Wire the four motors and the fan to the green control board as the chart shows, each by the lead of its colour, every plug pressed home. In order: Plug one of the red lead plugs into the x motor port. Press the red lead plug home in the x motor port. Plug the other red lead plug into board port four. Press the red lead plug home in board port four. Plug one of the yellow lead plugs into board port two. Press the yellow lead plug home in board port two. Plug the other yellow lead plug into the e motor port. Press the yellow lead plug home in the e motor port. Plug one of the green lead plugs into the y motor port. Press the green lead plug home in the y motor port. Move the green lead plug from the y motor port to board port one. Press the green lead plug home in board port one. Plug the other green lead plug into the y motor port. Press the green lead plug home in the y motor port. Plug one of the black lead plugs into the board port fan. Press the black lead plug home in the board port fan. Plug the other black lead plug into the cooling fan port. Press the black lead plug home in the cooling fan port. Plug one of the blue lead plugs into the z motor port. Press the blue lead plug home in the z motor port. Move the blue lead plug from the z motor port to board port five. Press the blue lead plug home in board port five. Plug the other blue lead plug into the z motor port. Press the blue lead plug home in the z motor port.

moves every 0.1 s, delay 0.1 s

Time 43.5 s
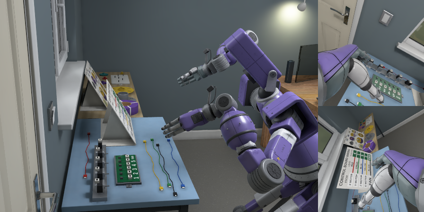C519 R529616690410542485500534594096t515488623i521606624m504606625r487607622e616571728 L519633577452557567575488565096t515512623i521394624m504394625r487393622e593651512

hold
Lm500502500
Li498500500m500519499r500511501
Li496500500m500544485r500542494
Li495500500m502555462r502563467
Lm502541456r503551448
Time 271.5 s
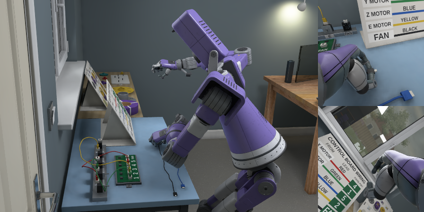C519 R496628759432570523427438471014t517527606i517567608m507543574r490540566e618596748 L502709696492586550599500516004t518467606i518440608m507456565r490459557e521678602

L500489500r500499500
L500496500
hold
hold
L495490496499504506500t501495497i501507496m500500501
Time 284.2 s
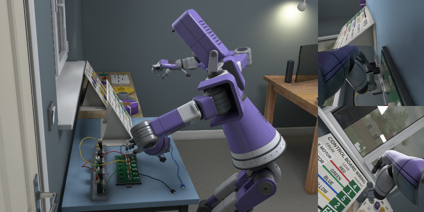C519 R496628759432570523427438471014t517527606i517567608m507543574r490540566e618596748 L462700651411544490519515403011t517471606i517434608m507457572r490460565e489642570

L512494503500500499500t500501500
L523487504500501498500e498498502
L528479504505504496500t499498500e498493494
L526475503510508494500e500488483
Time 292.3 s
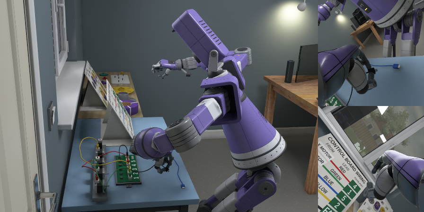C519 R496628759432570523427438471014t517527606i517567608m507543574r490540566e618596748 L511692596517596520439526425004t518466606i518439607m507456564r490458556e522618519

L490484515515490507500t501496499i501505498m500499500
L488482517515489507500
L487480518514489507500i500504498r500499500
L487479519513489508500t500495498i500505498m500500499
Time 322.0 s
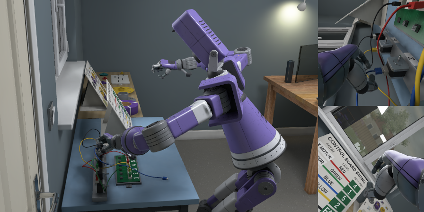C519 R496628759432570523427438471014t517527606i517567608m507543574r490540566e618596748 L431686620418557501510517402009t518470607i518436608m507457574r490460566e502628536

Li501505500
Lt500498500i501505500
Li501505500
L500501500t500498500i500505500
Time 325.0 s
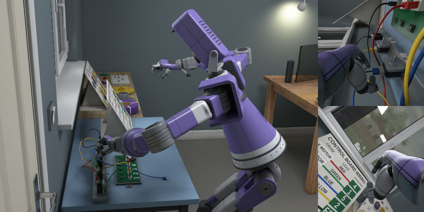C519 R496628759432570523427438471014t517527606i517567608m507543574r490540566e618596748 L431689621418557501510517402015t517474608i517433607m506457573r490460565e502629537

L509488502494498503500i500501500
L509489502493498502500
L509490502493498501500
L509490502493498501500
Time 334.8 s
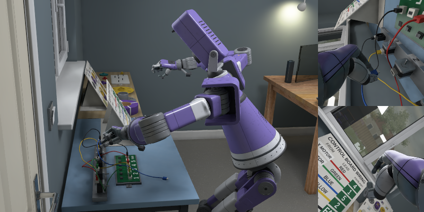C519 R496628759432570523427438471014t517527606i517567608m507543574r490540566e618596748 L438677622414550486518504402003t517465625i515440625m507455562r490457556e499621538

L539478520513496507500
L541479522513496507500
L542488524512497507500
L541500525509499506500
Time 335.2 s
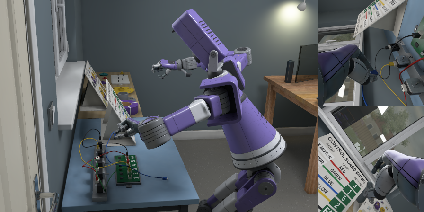C519 R496628759432570523427438471014t517527606i517567608m507543574r490540566e618596748 L454669629411545490522522405003t517465625i515440625m507455562r490457556e499627540

L538516522504500502500e492529526
L534528518498502498500t499487496e494526525
L529538514494503495500e497523521
L524542511492504494500e499521517
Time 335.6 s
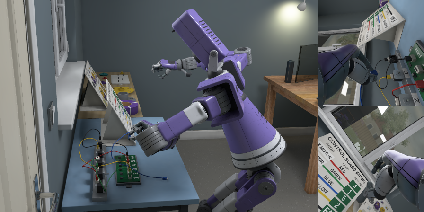C519 R496628759432570523427438471014t517527606i517567608m507543574r490540566e618596748 L470673638410544493522530407003t517465625i515440625m507455562r490457556e496638549

L516545509490505494500e500516514
L506547506489506495500e500511511
L493538501492505497500e499503505
L482524497496503498500
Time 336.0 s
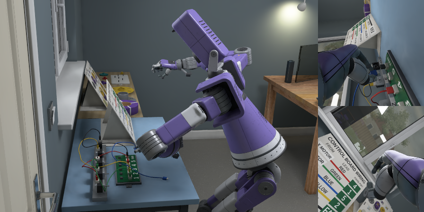C519 R496628759432570523427438471014t517527606i517567608m507543574r490540566e618596748 L477694642413549493516513402003t515465625i516440625m507455562r490457556e496645555

L478510496
L480503496
L488501497
L494500498
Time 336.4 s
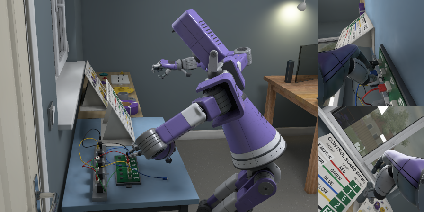C519 R496628759432570523427438471014t517527606i517567608m507543574r490540566e618596748 L469698640414550493515511402003t515465625i516440625m507455562r490457556e496644554

hold
hold
L500501501499502501500
L499503501498504502500t502482494i503518494
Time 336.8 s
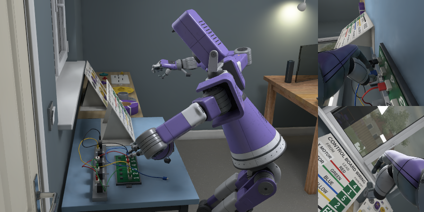C519 R496628759432570523427438471014t517527606i517567608m507543574r490540566e618596748 L468698640414550493514511402003t515465625i516440625m507455562r490457556e496643554

L499504501498503501500t502481493i503519493
L500503500
L501503501
L500503500
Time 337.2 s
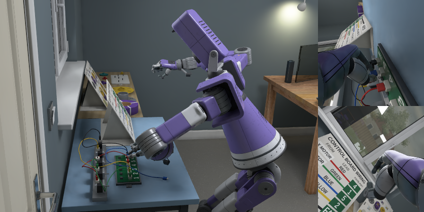C519 R496628759432570523427438471014t517527606i517567608m507543574r490540566e618596748 L468700641413548495511509401003t515465624i515440625m507455562r490457556e496643554

L500502500
L500502500
hold
hold
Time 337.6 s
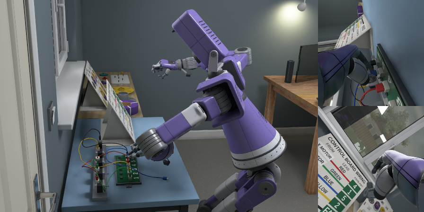C519 R496628759432570523427438471014t517527606i517567608m507543574r490540566e618596748 L468700641413548495511509401003t514465624i515440625m507455562r490457556e496644554

hold
L500500499
L500499499
hold
L500499499
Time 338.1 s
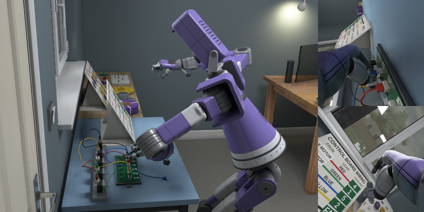C519 R496628759432570523427438471014t517527606i517567608m507543574r490540566e618596748 L468700641413549495511509401003t514465624i515440625m507455562r490457556e496643554

L500501499
L500502500
L500503500
hold
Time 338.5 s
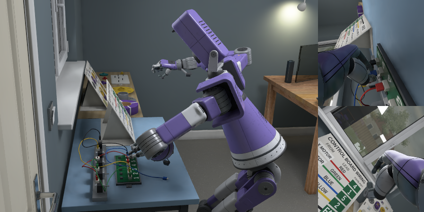C519 R496628759432570523427438471014t517527606i517567608m507543574r490540566e618596748 L468700640413548495511509401003t514465624i515440625m507455562r490457556e496644554

hold
hold
L500500499504500501500e502500498
L500500498509500502500e505503495
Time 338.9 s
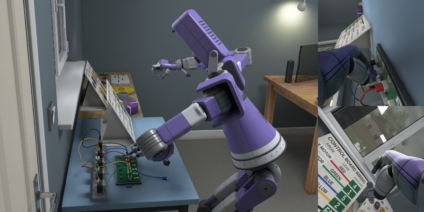C519 R496628759432570523427438471014t517527606i517567608m507543574r490540566e618596748 L468700640413548495511510401003t513465624i515440625m507455562r490457556e496644554

L500502499
L501504500t504482494
L500505500501500500500
L500506500
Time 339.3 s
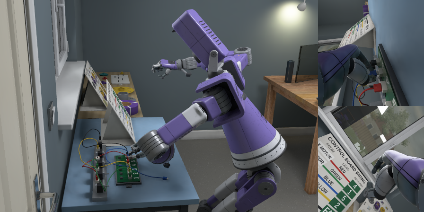C519 R496628759432570523427438471014t517527606i517567608m507543574r490540566e618596748 L468701640412547499511518402003t513465624i515440625m507455562r490457556e498645552

L500506499
L500507499t507482494
hold
hold
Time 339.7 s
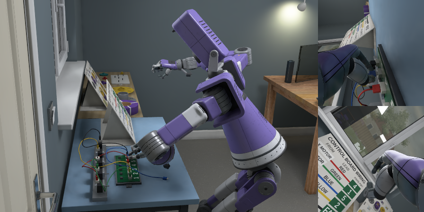C519 R496628759432570523427438471014t517527606i517567608m507543574r490540566e618596748 L468701641411546500510519402002t511464624i515440626m507455562r490457556e498646553

Lt510482494
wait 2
L500505500495498498500t511477491i505525489
L500505501492496498500t511476491i505526489
L499505501493496498500i505526488
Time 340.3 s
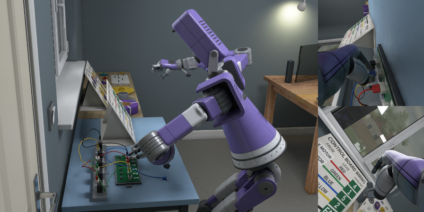C519 R496628759432570523427438471014t517527606i517567608m507543574r490540566e618596748 L468701641412547498511517402002t511464624i515439626m507455562r490457556e498646553

hold
L499504498502499499500
L500505497507500500500
L500506497510500501500
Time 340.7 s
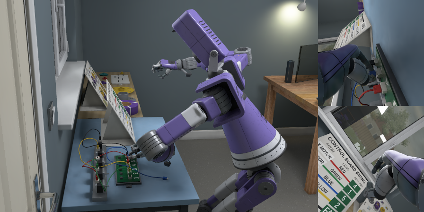C519 R496628759432570523427438471014t517527606i517567608m507543574r490540566e618596748 L468702641412547493515513402002t512464624i516440625m507455562r490457556e497646555

L500506497509500501500
L500506498503500500500
L500505500497500499500t511475490i505525489
L500505500495500498500
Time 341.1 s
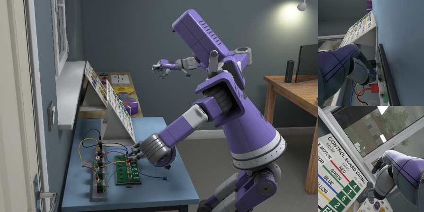C519 R496628759432570523427438471014t517527606i517567608m507543574r490540566e618596748 L468702640411546498515524404002t512464624i516440625m507455562r490457556e499648553

L499505500496500498500
hold
hold
hold
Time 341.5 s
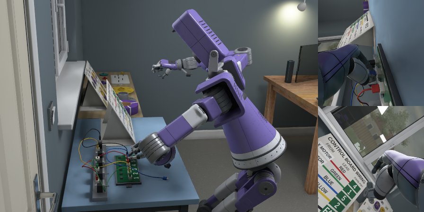C519 R496628759432570523427438471014t517527606i517567608m507543574r490540566e618596748 L468702640412547496515519403002t513464624i515440625m507455562r490457556e499648554

hold
L500502500t508482494i503518493
L500500501t503495499i501505499e497497502
Lt500501500i500499500
